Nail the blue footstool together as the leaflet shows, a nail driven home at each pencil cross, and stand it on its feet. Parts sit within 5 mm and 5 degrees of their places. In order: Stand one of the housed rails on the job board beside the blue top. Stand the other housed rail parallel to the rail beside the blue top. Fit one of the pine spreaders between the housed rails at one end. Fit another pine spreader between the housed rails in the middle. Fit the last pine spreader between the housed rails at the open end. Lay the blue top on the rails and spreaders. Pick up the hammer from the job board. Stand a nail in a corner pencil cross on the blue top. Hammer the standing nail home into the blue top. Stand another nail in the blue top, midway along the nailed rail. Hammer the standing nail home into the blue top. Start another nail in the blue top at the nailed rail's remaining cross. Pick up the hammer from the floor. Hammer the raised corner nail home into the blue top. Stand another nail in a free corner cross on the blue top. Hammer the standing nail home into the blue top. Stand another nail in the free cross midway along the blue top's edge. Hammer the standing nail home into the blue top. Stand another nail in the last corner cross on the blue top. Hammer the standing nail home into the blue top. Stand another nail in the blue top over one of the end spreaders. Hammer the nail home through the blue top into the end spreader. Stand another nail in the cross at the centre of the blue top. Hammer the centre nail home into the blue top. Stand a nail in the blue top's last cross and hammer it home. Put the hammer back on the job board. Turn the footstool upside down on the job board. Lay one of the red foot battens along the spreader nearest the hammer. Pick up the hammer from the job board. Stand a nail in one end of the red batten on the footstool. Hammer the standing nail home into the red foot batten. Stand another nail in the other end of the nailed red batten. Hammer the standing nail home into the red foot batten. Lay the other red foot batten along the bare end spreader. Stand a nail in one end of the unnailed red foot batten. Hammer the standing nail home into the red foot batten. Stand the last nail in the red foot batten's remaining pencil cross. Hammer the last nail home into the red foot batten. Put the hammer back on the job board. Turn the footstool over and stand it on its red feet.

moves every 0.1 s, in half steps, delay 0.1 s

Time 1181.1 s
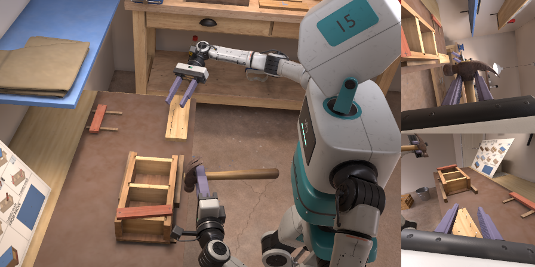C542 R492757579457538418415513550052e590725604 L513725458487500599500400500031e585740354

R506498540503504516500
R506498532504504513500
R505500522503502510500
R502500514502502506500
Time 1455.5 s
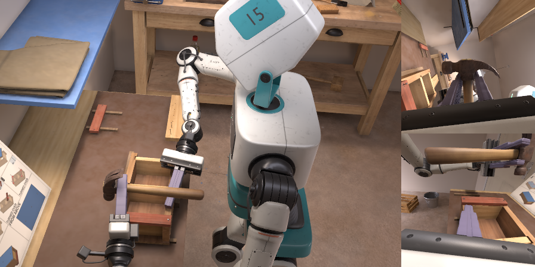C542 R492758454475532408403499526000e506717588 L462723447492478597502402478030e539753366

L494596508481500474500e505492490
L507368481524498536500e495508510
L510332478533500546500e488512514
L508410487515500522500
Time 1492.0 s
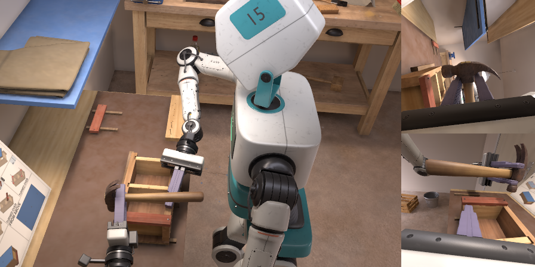C542 R492758453475532408403499526000e506717587 L459743449490488599488402486034e539753366

L511358482528498542500e493510511
L508332479537500543500
L506442492509502514500
L493634517472500465500
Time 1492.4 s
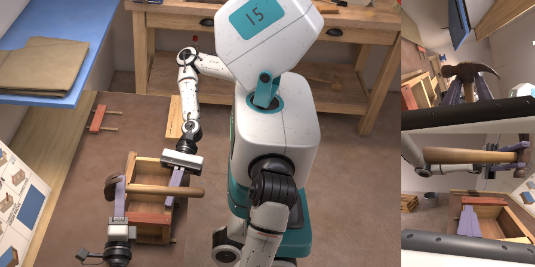C542 R492758454475532408403499526000e506717588 L461723447494473596508404474032e538754368

L485732526453500439500e513484481
L497548503494500487500e505494494
L509358482527498540500
L508332479534500542500
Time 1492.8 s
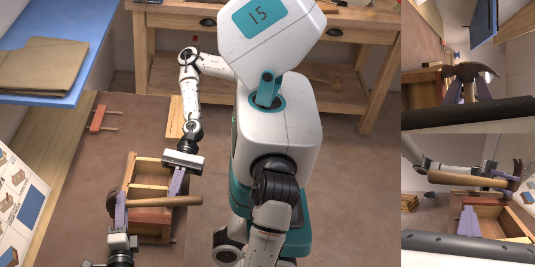C542 R492758453475532408403499526000e506717587 L460731448492477597501403477032e539754368

L508442491508502512500
L492634515472500465500
L483732526453500439500e512484479
L497548505492500488500e504494492
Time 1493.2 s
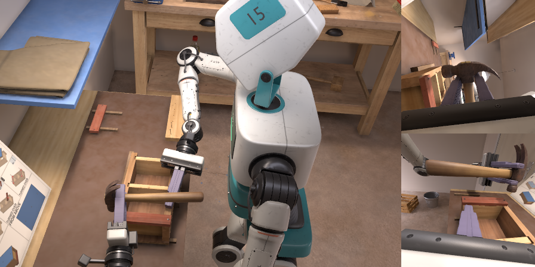C542 R492758453475532408403499526000e506717587 L459743449490487599488402486034e539753366

L511364482521498540500e495502504
L512374484504500532500e495478477
L516490497461500502500
L511540501461500489500
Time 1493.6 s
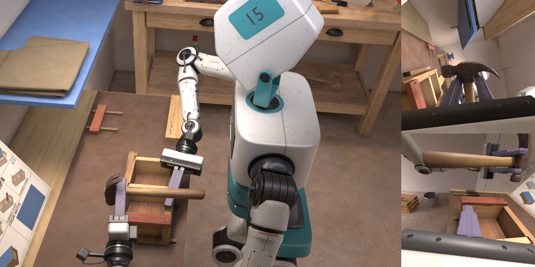C542 R492758453475532408403499526000e506717588 L462730447492493599502400494032e539748361

hold
hold
hold
L496460499524500516500
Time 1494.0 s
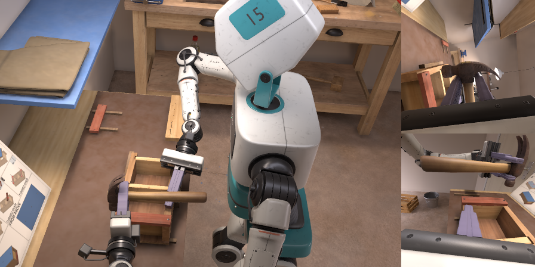C542 R492758453475532408403499526000e506717588 L462732447492500600500400500032e539745359

L494428500544500526500
L494446500533500517500
L495504504508500499500
L489644518471500463500e510488486
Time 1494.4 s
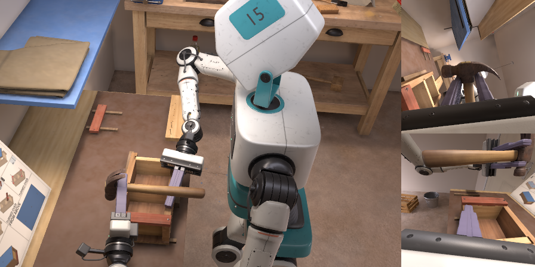C542 R492758453475532408403499526000e506717588 L461723447493479598511403480032e538753366

L488734527451500438500e506482479
L499550503491500486500e505496494
L510358480527498540500e498508507
L506334479535500544500
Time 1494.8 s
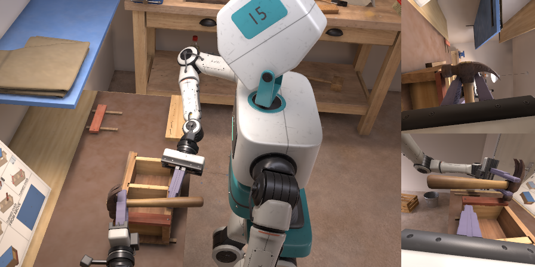C542 R492758453475532408403499526000e506717587 L460731448492484598504401484032e539752365

L506446494508500512500
L493636517471500463500
L487732525453500439500e503482484
L499548503492500488500
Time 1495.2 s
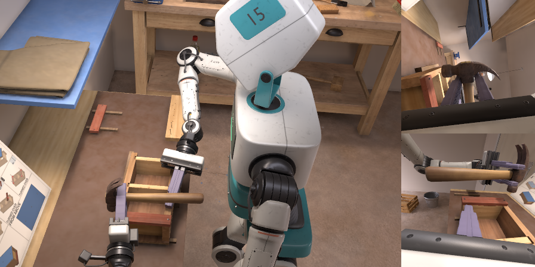C542 R492758453475532408403499526000e506717587 L460743450491494599491401493034e538751364

L510358480525500540500
L506332479535500544500
L504444492511500513500
L493634517474500464500e509486482
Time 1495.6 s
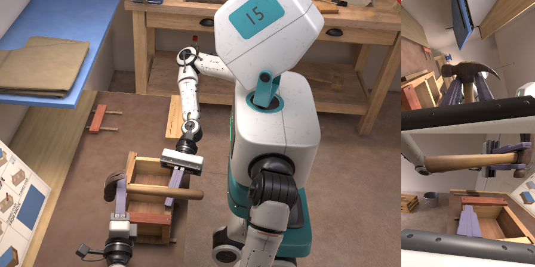C542 R492758454475532408403499526000e506717588 L461724447493480598511403481032e538753366

L487730525453500439500
L499548503492500488500
L509358481527498540500
L506332479534500542500e491510511
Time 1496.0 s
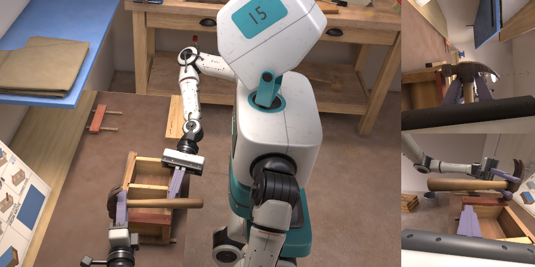C542 R492758453475532408403499526000e506717587 L460732448492484598504401484032e539753366

L506444492508500512500e492494496
L493634517472500465500e507486483
L485732526453500439500e503486484
L499548503492500488500e503498497
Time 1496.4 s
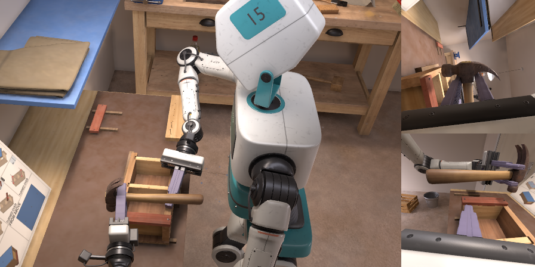C542 R492758453475532408403499526000e506717587 L460743450491494599491401493034e538751364

L510358480528500542500e499508509
L506332479537500543500
L506442492508500512500
L492634515472500465500
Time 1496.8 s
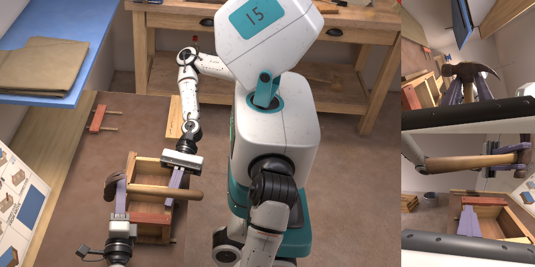C542 R492758454475532408403499526000e506717588 L461724448493480598511402481032e538752365

L487732525453500439500
L499548504494500487500e503498497
L510364480523498539500
L508370479512500530500
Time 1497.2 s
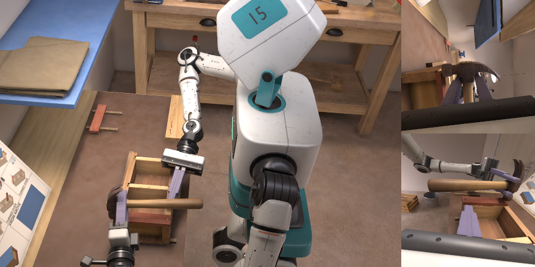C542 R492758453475532408403499526000e506717587 L460732448491486599503401486032e539752364

L512484490473500496500
L508536498472500486500
hold
hold
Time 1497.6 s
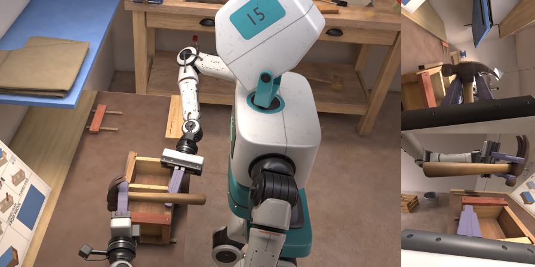C542 R492758453475532408403499526000e506717588 L462732447491500600501400500032e539745358

hold
L498460501528502508500
L496428501549502514500
L496446501537502509500
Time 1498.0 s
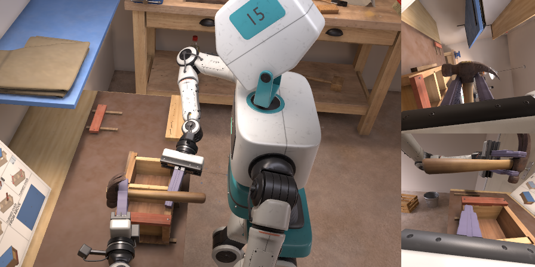C542 R492758453475532408403499526000e506717588 L462724447493481598506402482032e538751364

L497504503508500498500e502506506
L491644518471500461500e511484482
L488734527453500437500e507484481
L497550505492500488500e505498496
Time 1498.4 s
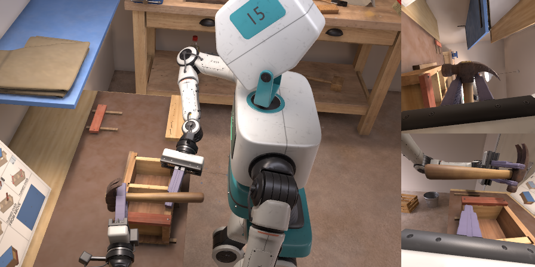C542 R492758453475532408403499526000e506717587 L460743450491491599486401490034e539751364

L506360479525498540500e499508509
L505334477534500542500e492512513
L508444491509500514500e496500499
L493634517472500465500e510490484
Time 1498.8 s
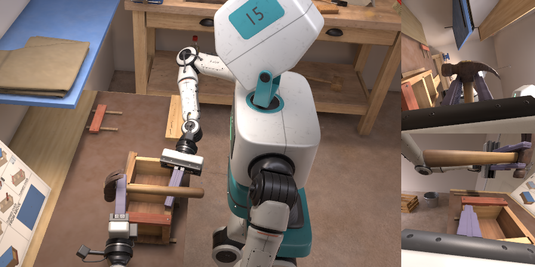C542 R492758454475532408403499526000e506717588 L462724448493478597506403478031e538752365

L485732526453500439500e505484484
L497548503491500486500
L510356478530498541500
L508334479539500544500
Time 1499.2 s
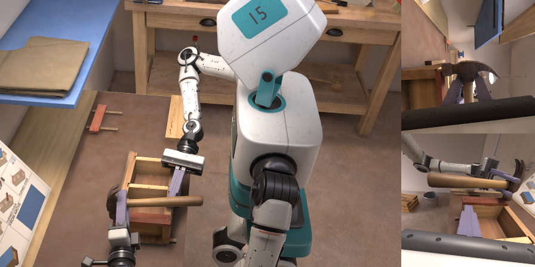C542 R492758453475532408403499526000e506717587 L461732448491483598499402483030e539752365

L506444494511500513500
L493632517472500465500e507484481
L485730526453500439500e502480479
L497548503492500488500e503496495
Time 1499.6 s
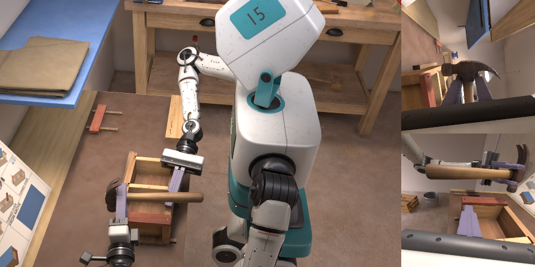C542 R492758453475532408403499526000e506717587 L460743450491492599486401491032e539751364

L508358479527498540500e497510511
L505334477537500543500e490514516
L506444492511502513500
L495634516472502465500
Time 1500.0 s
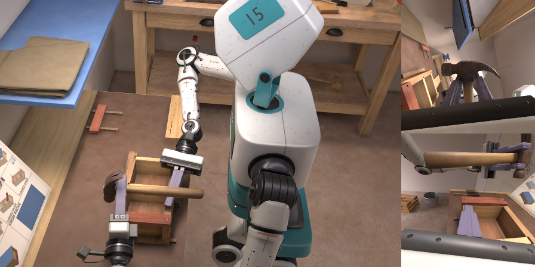C542 R492758454475532408403499526000e506717588 L462724448493478597506403478031e538752365

L485730526453500439500
L497546505492498488500e505496496
L509358481527498540500e499504504
L505334477536500541500
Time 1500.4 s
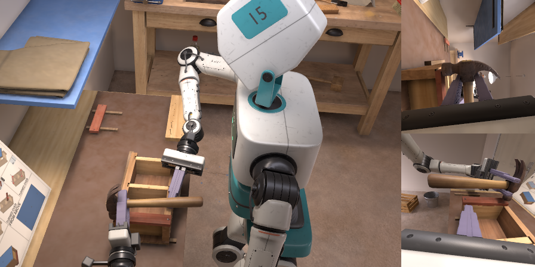C542 R492758453475532408403499526000e506717587 L461732449491483598499402482031e539752365

L506444492511500513500
L495632516472500465500
L485730526453500439500e503484482
L497546503492500488500e501494496
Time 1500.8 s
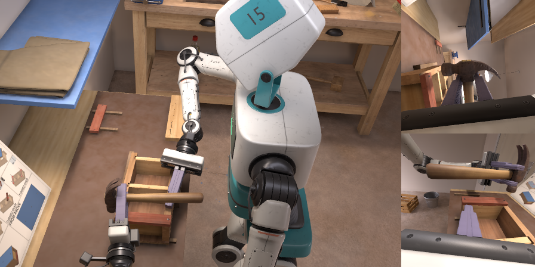C542 R492758453475532408403499526000e506717587 L460743450491492599486401491033e539751364

L509364481523498539500e499504504
L508372479511502534500e497484484
L511486488470500505500
L507536496468498491500
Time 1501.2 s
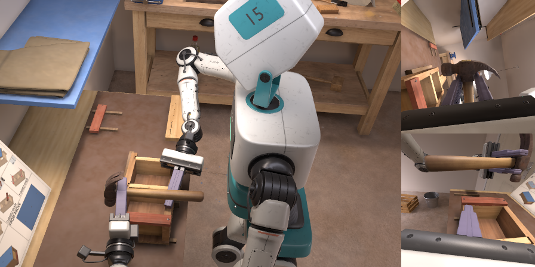C542 R492758454475532408403499526000e506717588 L462730447492494599502400495030e539746359

hold
hold
hold
L499460504526502510500
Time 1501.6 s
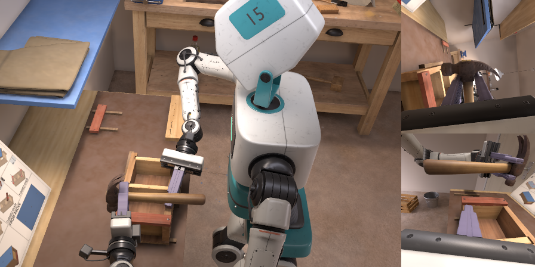C542 R492758453475532408403499526000e506717588 L462732447491500600500400500031e539744357

L499428509548504518500
L499446504536502514500e494552552
L497502505508500499500e500524525
L491632518474500464500e512502498
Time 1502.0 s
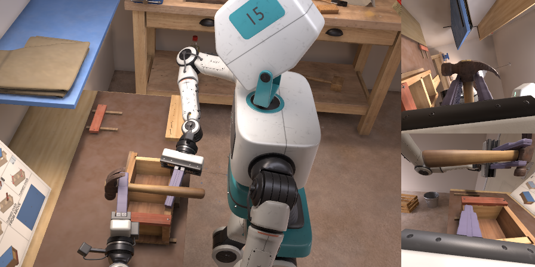C542 R492758454475532408403499526000e506717588 L462723448493478597507403478030e538753367

L488738527451500438500e507492489
L496584508485500478500e505498496
L507370481524498536500e496508508
L505332475535500545500e488514516
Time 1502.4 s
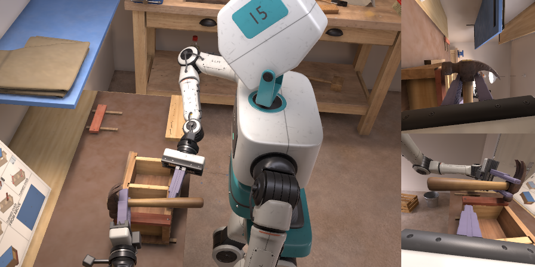C542 R492758453475531408403499526000e506717587 L461734450492484598498401484031e540754367

L507410487515500522500
L498598513479500473500
L486738528450500436500e510484478
L494598508481500474500e503492491
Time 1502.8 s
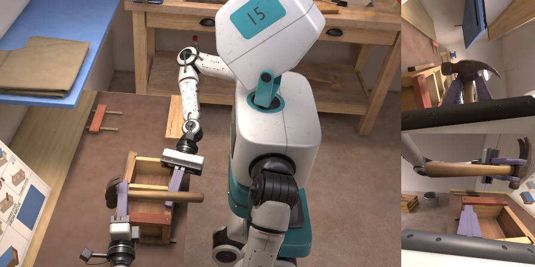C542 R492758453475532408403499526000e506717587 L461744451492493599487401492034e539753366

L504368480525498538500e494506508
L505332475535500545500e490512516
L507410487
L498598513479500473500
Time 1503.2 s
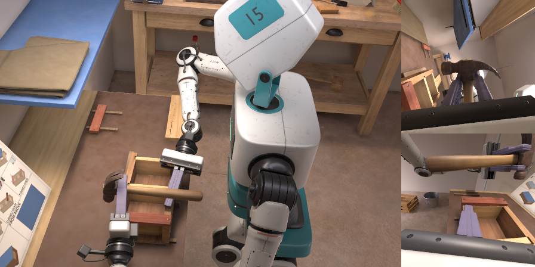C542 R492758453475532408403499526000e506717588 L462723448494477597508403478030e538754368

L486738528450500436500e510484478
L494598508481500474500e505494490
L506370479527498538500e497508509
L505332475537500545500
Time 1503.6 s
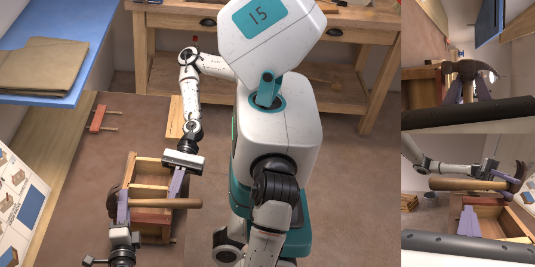C542 R492758453475532408403499526000e506717587 L461734450492485599498401484030e539754367

L507408487515500522500
L498596513479500473500
L486736528451500438500
L494598508482500476500e506494492
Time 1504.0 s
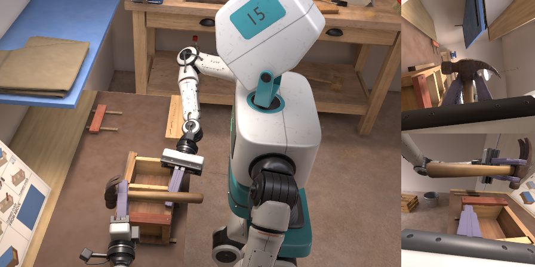C542 R492758453475532408403499526000e506717587 L461744451492493599487401492033e539753366

L505370482525498538500e495504506
L505332477537500545500e490512516
L507408487517500522500e491502505
L497596511479500473500e510492486
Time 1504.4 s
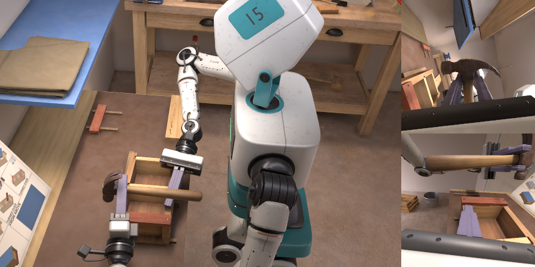C542 R492758453475532408403499526000e506717588 L462723448494477597508403478030e538754367

L485736526451500438500e509484481
L494598508481500474500e506494494
L507372481522498537500e498506507
L506362473516500537500e494490489
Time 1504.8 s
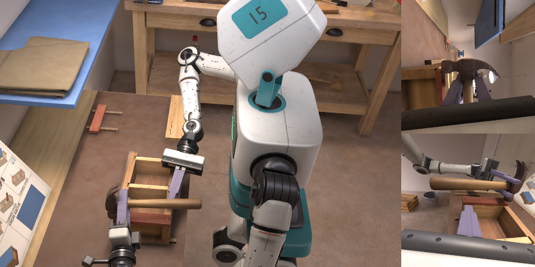C542 R492758453475532408403499526000e506717587 L461735450492486599497401486030e539753366

L506462479476500510500
L503532491466498492500
L499518496
hold
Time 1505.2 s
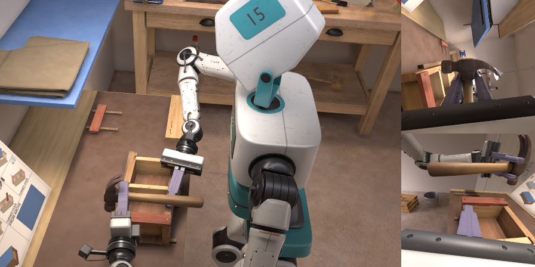C542 R492758453475532408403499526000e506717588 L462732447491500600500400500030e539746359

hold
L516478464497500549500
L533464431493500597500
L535466432490502612500
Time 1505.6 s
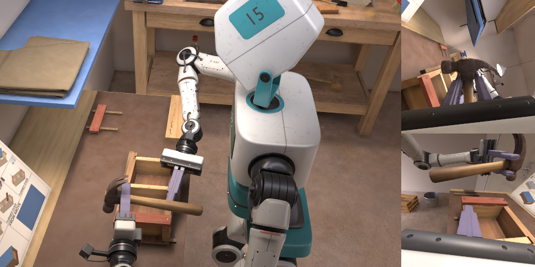C542 R492758453475532408403499526000e506717588 L465728440491500600535406503030e543747360

L528474449490502612500e514524519
L519478460490500614500e506528525
L516482465492500606500e499530530
L510488480496502566500e496518520
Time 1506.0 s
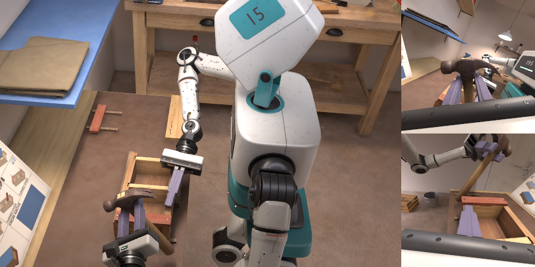C542 R492758453475532408403499526000e506717588 L471723430491501600593463508030e545753365

L502496493499500523511e496506508
hold
hold
hold
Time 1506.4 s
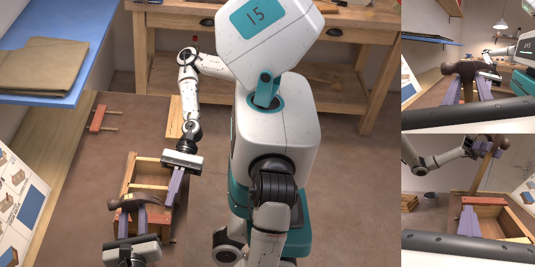C542 R492758453475532408403499526000e506717588 L471723429491500600596473508042e545754366

L500498500500500500460
L500498500500500500460
hold
hold
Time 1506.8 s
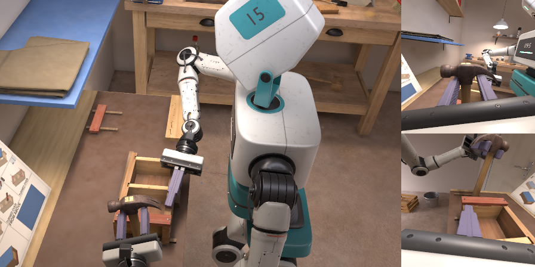C542 R492758453475532408403499526000e506717588 L471723429492500600596473508033e545754366

hold
hold
L499500503500500494500
L492506515504500453500
L484512530509500409500
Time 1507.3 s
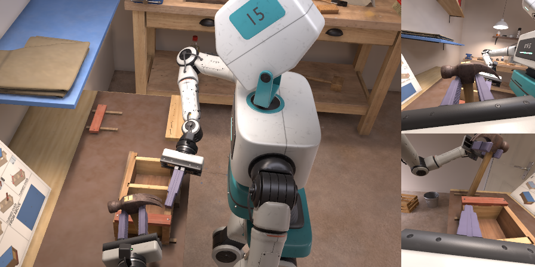C542 R492758453475532408403499526000e506717588 L471723430492501600594467508033e545753364

L480516538509500390500
L476520543509500388500e488464470
L469528560510500388500e475470481
L464534570508498394500
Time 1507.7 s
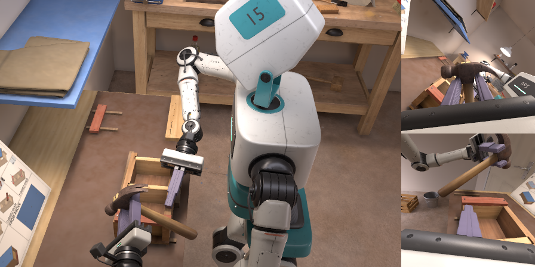C542 R492758453475532408403499526000e506717587 L466727439492500600539408503033e542746359

L475522548505498436500
L490506516502498479500
L498498501501500497500
L499498498
